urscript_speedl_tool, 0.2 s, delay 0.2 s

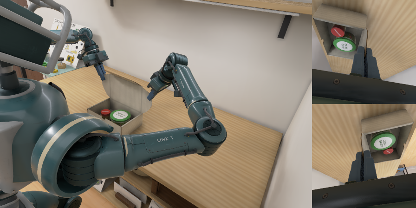R 11 429 777, -39 87 31, -59 2 -81, 3. L -222 433 945, 42 87 -27, 57 -2 82, 3. Base. Camera 597, 4 51 86, 100 -8 0

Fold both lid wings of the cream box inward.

speedl(in_tool([-0.006, 0.044, 0.001, 0.49, -0.02, 0.86]), a=5) # right
rq_move(240) # right
speedl(in_tool([-0.007, -0.048, 0.001, -0.52, 0.00, -0.84]), a=5) # left
rq_move(240) # left
set_base([0.000, 0.000, 0.00])
